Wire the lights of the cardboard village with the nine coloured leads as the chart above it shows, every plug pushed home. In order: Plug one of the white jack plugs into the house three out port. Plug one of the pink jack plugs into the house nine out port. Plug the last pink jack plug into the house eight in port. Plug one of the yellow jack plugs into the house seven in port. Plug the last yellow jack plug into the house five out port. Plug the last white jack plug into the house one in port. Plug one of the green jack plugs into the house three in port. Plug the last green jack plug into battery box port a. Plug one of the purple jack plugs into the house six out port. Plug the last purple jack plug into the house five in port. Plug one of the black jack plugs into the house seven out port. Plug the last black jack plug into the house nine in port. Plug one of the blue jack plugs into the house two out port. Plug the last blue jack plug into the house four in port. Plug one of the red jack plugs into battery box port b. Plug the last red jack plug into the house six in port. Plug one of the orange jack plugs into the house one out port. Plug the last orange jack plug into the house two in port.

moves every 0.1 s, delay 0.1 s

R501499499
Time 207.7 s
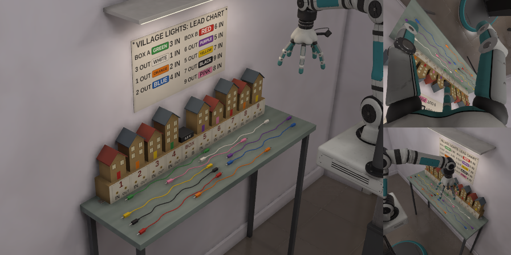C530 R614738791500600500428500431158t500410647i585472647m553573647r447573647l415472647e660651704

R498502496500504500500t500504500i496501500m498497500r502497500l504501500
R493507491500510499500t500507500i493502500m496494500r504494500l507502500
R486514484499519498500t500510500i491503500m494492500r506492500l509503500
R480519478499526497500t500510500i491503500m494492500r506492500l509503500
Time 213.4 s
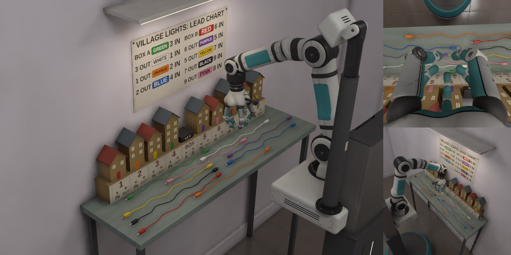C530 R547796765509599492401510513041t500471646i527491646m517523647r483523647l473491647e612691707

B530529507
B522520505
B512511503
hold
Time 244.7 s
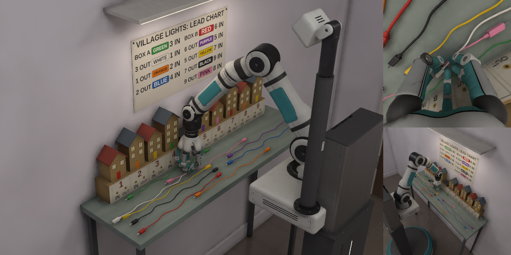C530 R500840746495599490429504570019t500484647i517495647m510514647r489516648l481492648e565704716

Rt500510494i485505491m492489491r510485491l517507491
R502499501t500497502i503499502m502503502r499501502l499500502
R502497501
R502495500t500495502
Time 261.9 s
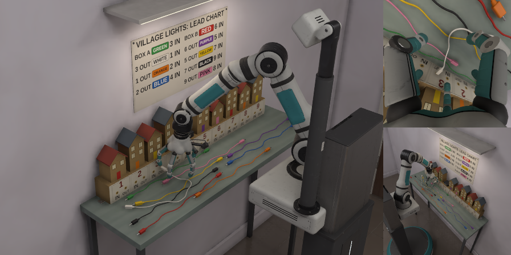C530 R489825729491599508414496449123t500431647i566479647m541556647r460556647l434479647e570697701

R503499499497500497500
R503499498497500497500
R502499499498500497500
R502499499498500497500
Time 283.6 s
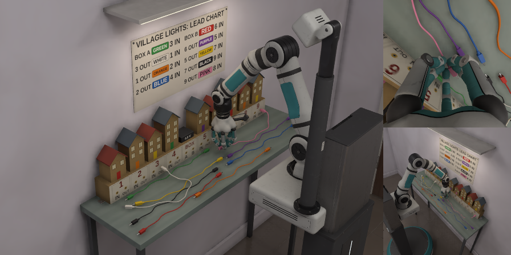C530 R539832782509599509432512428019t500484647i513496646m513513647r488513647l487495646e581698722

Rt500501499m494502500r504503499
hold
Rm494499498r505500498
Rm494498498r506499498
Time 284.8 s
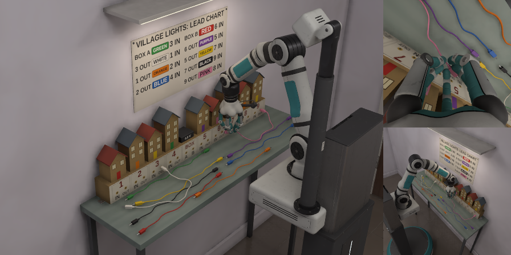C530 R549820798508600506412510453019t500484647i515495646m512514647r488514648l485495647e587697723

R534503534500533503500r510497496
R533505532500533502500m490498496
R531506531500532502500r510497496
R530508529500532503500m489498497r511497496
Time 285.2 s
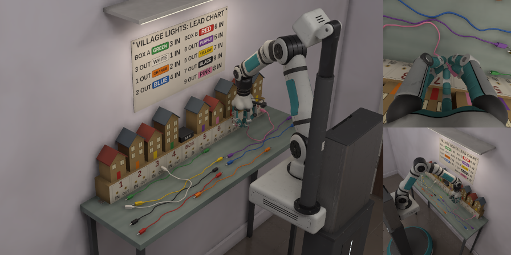C530 R562822813506600502400506500018t500484647i515495646m512513647r489513647l485495647e591701733

R528511526500533503500
R525514523500533502500m488498496r511497495
R521517521501531502500r512497495
R515516518501525502500
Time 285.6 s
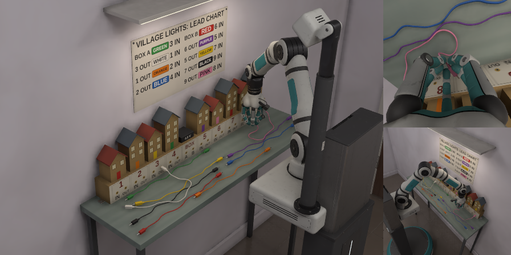C530 R574828824502600499412502547018t500484647i515495646m511513647r489513647l485495647e594706742

R508514514500518502500m487499496
R501510510500510501500r513498495
R496508506m487499495
R496504502501500500500m486499495
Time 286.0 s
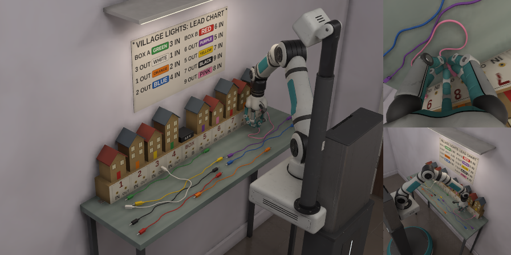C530 R576834830500600499425501566018t500484647i515495646m511513647r489513647l485495647e595711749

R499500500501500500500
Rr514497494
hold
Rm485500495
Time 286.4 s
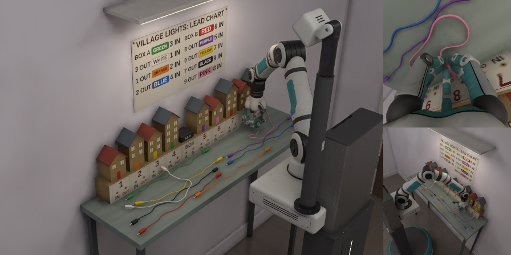C530 R576834830500600500425500567017t500484646i515495646m511512647r489513647l485495647e595712750

Rr515498494
R499499499
hold
Rm484500494r516497494
hold
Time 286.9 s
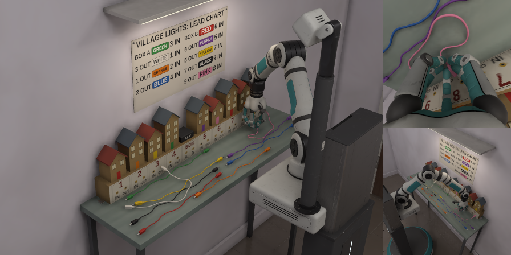C530 R575834830500600500425500566018t500484646i515495646m511513647r489513647l485495647e595712750

hold
Rm484499494r517497493
Rm483499494
R500499499r518497493
R498499500501500501500r518497492
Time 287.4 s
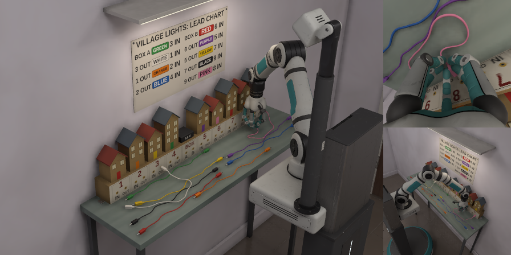C530 R575834830500600500425500566018t500484646i515495646m511513647r489513647l485495647e595712750

R496500502502501502500
R496501503502501503500m482499494r518497492
R496501502502500502500r519497492
R497500502
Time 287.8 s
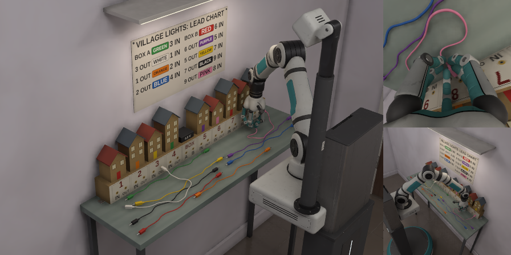C530 R574835831497600502426497567018t500484646i515495646m511514647r489513647l485495647e595712750

R498499501m481499493
R498499501m481498493
R498499501m481498492
R499499501m480498492r520496491
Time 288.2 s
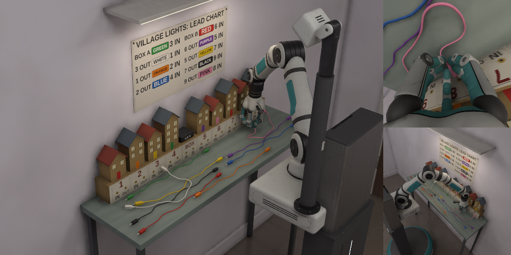C530 R572835832497600503426496567018t500484646i515495646m511514647r489514647l485495647e594713750

R499499500
hold
Rm480498492
R500499500r521496491
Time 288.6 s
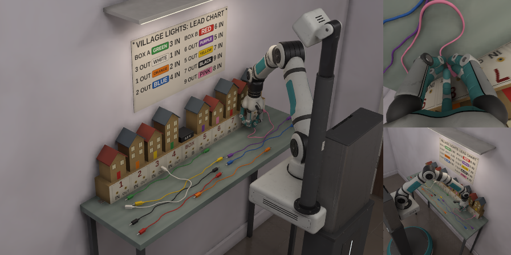C530 R572835833497600503426496567018t500484647i515495646m511513647r489513647l485495647e594713750

Rm479498492
R500498500
R500496500
R499495500501500501500m478498491
R499494500r522497491
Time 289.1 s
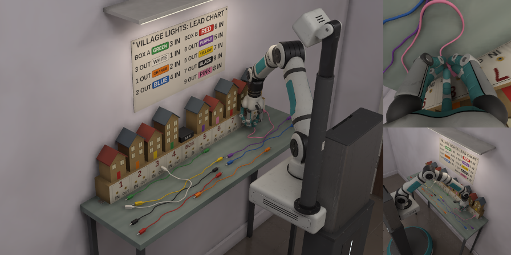C530 R572834833497600503426496567017t500484647i515495646m511513647r489513647l485495647e594713750

R499494500501500501500
R499496501502500502500
R499498501504500504500
R498499502505500506500m477498491r523497490
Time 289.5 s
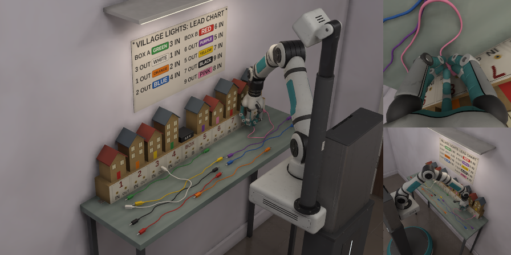C530 R571833833495600504426493567017t500483647i515495646m511513647r489513647l485495647e594712749

R497499503506500507500
R496499504507500507500t500501500m477499490r523498490
R496499504508500508500
R496498504509500509500
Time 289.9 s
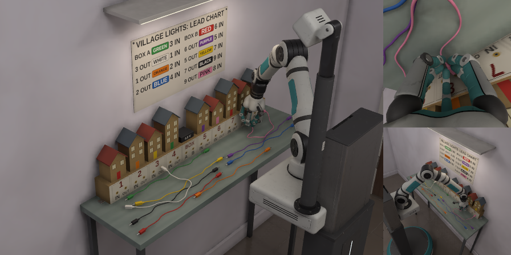C530 R570834834486598512427481566016t500482647i515495646m511511646r489510646l485495647e596710748

R496498504508500509500t500503499m477502492r524501491
R495498505506500507500m476502492r524502491
R495497506505500504500m476503492r524503492
R495496506504501503500t500504498m476504492
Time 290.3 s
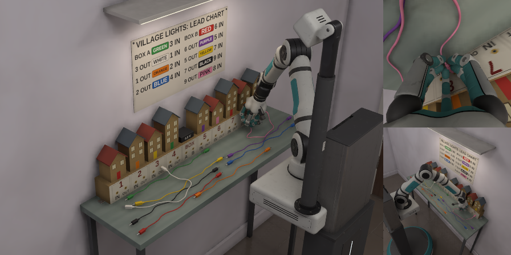C530 R569834835476595521430468564016t500481648i515495646m511510646r489509645l485495647e599709746

R495497505503501503500r525505492
Rt500505498m475504492
R497497503m475505492r526505492
Rt500505498r526506492
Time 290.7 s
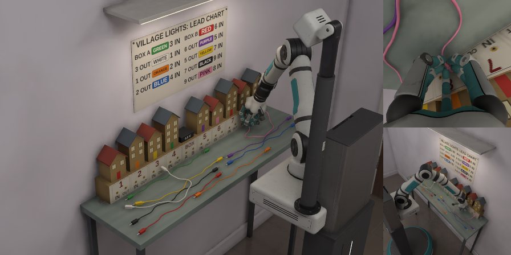C530 R569834835474594523431465563015t500483647i515495646m511511646r489510646l485495647e599708746

Rm475505492
R498497502t500502498i503499500m476508492r525509492l497499500
R503498498t500498498i506498500m478512493r523513492l494498500
R506499495t500493498i509497500m481515493r520517492l491497500
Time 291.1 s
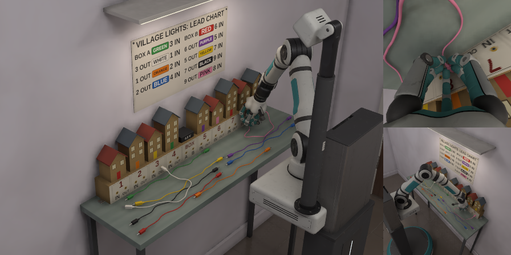C530 R569834835474594523431465563017t500483646i516495646m511513646r489512646l484494647e599708746

R507498494t500487499i511497500m484517492r517518492l489497500
R506497494t500482500i511496500m487517492r514518492l489497500
R506495495t500489501i509497500m488515493r513516493l491497500
R505491495t500495502m488511494r514513494
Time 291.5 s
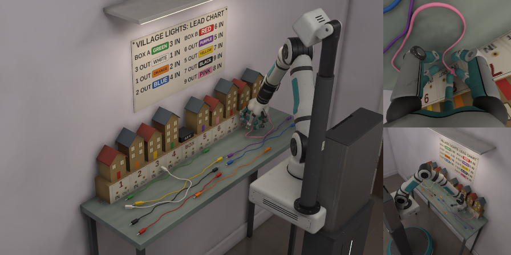C530 R572835833473594523431465563049t500468645i528491646m511531644r488531644l472491646e600707744

R503487494m489506495r512507495l497499500
R501483492m505495502r495494503
R498480490m509490504r489489504
R497482490m509490504r489489504
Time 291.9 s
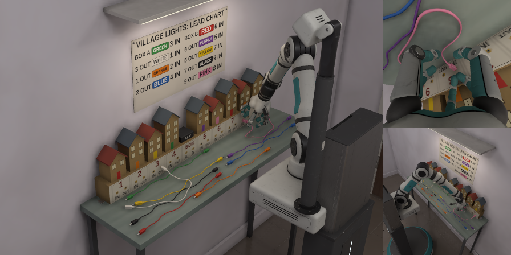C530 R573829830473593524431464563057t500466647i532490646m509537643r492537643l468489646e601704740

R498489494m507494502
R499496498m505496501r495496501
hold
hold
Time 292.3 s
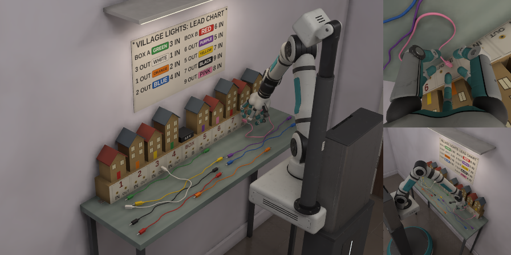C530 R572825828473593524431464563051t500466647i532490646m519528646r482528646l468489646e601701736

R497498489499501499500
R493497478497502499500
R488496465495503498500
R485495457494505497500
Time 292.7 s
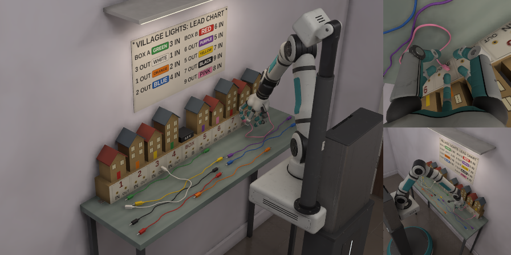C530 R570825822475594522432467565051t500466647i532490646m520527647r480527647l468489646e601699734

R480495454493506497500
R477496455493506497500
R474498458492505497500
R471498460492505497500
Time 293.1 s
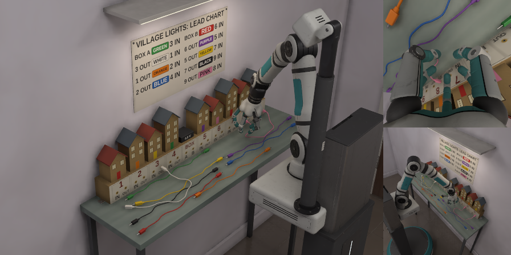C530 R561823802481597514437477574051t500466647i532490646m520527647r480527646l468489646e598695723

R469499461492506497500
R468500462492506498500
R468502462492506498500
R470505461492505497500
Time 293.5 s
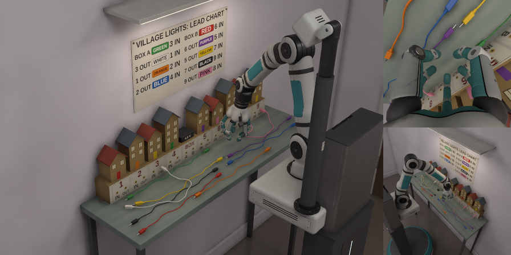C530 R547823785486599504443488581051t500466647i532490646m520527647r480527646l468489646e594693717

R472508461492505497500
R475510462493505498500
R480510468494504499500
R486507476495503499500
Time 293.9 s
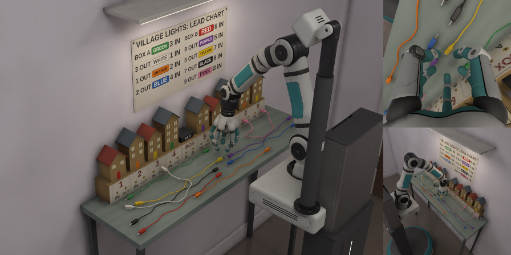C530 R535827769491599495449500586051t500466647i532490646m520527647r480527646l468489646e588694716

R492504485497502500500
R495502491498501500500
R498501495
hold
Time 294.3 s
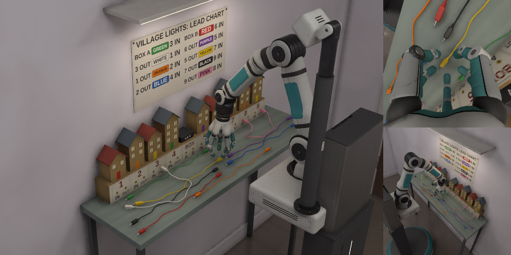C530 R531829762492599491451504587051t500466647i532490646m520527647r480527646l468489646e585695715

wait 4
R502499500
hold
hold
hold
R499507500500501500500t500504500i497501500m498497500r502497500l503501500
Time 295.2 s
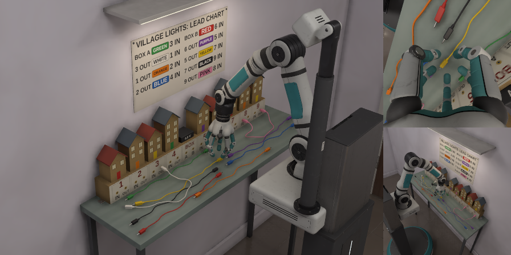C530 R531830762492599491451504587051t500466647i532490646m520527647r480527646l468489646e585695716

R497514500t500505500i496501500m497496500r503496500l504502500
R496517499500501500500l504502500
R496516499t500502499i497501499m498497499r502497499l503501499
R498512499t500506498i492503497m495493497r505493497l508502497
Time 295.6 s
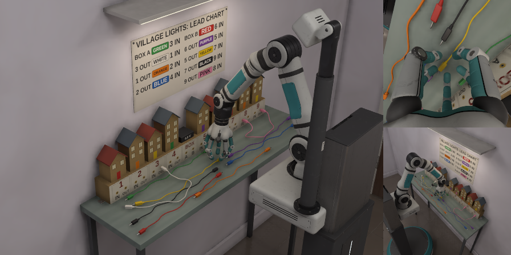C530 R530835762492599491452504588043t500471647i529490646m517524647r482524647l471491647e582697718

R500508500t500502500i498501500m499498500r501498500l502500500
R502505500t500504501i497501501m498497501r502497501l504501501
R502504500t500506501i496501502m497496502r503496502l505502502
Rt500510501i491503501m495492501r506492501l509503501
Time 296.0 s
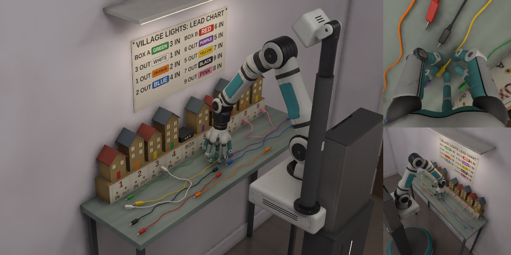C530 R529839762492599491453504588035t500474646i525492646m515521646r485521646l475492646e579698721

R501501500t500506500m497495500
Rt500504498i494502497m496494497r504494497l507502497
R502500501t500508496i489504494m492490494r507488493l513505493
R503500502t500512494i485505491m490486491r509485490l517507490
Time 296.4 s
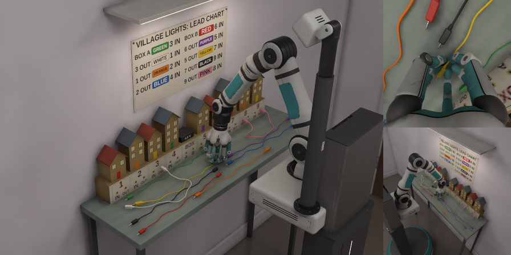C530 R529840762492599491453504588020t500483646i517494647m511514647r490516648l482492647e579699721

R503499502l514508492
R503499501t500505497i491503495m495494496
R503499501t500502499i496502498m499498499r502490495l507506496
R502497501t500494504i506499505m505507505r496500502l496503502
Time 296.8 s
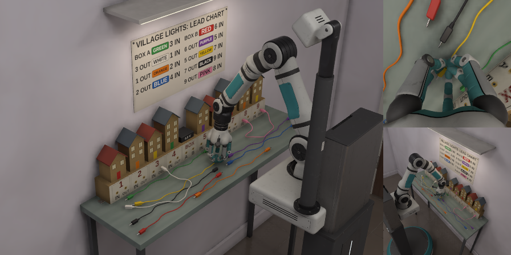C530 R530840763492599491453504588005t500490643i511496643m504506642r495514645l488492645e579699721

R501494501i507499505r495499502
R501491500i507499505r495499502l496504502
R501487499i504499502r495497500l498505500
R501484499t500499500i500500499r496496500l499505500
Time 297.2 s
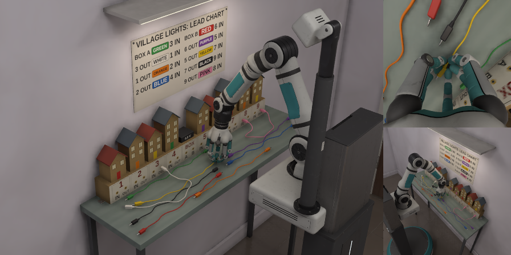C530 R530838763492599491453504588016t500485647i516495647m509512646r491516648l483493647e580698721

R501483500i498500498r497495498l501505499
R501489500i498500499r498494498
R501495500r499493498l503505498
Rr500493498l504505498
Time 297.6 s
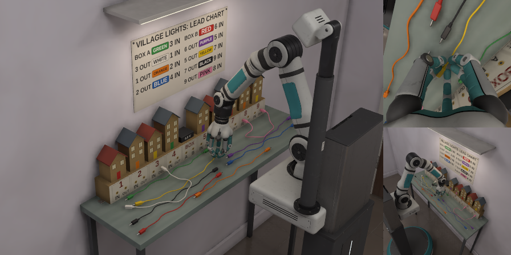C530 R530832763492599491453504588018t500484647i516495647m509513647r489516648l481493648e583696717

Rr500492497l504506497
Rr500492497l505506497
R502499501r500491497l505506497
R507496508r500491497l506507497
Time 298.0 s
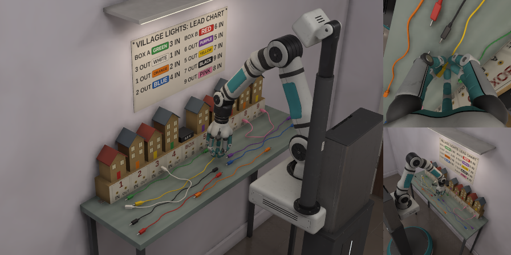C530 R530832763492599491453504588018t500484647i516495647m509513647r489516648l482493648e583696717

R514493518r500491496
R522491529r500491496l506508496
R529491538500499500500
R534493541500498500500r500490496l506509496
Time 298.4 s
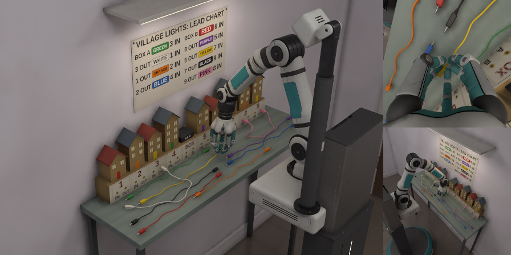C530 R535830770492599491453504588017t500484647i516495647m509513647r491515647l483493648e586696719

R536496541501497500500r499490496
R537498540501496500500
R537499540501496500500r499489496l506510496
R536499540501496500500
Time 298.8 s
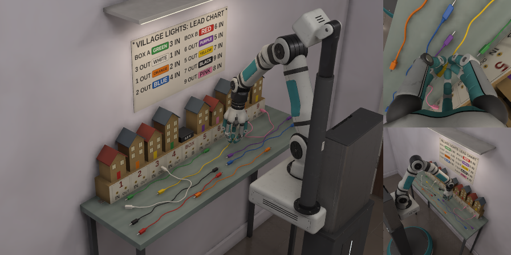C530 R550828788491599491449504586017t500484647i516495647m509513647r491515647l484493647e590698727

R536500540501496499500
R536500540501496499500r498488496l506511495
R537499540501496500500
R537499540501496500500
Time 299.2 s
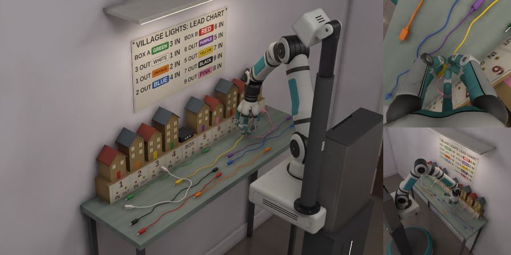C530 R565828806492599491444503583017t500484647i516495647m509513647r491515647l484493647e595702736

R536499540501496499500r498487496l506512495
R536500539501496499500r498487495
R536500539501496500500
R535499539501494500500r498486495l506513495
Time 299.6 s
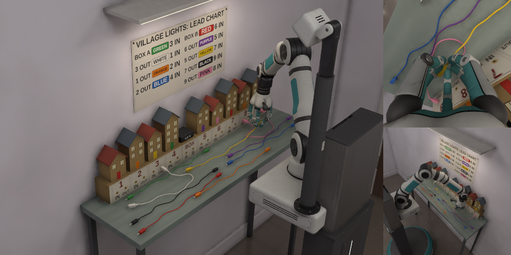C530 R581828824493599491439503579017t500484647i516495647m509513647r491515647l484493647e600708746

R531497536501490500500
R511495517502482500500
R487493493504473500500r497485494l506513494
R468491474504468499500l506514494
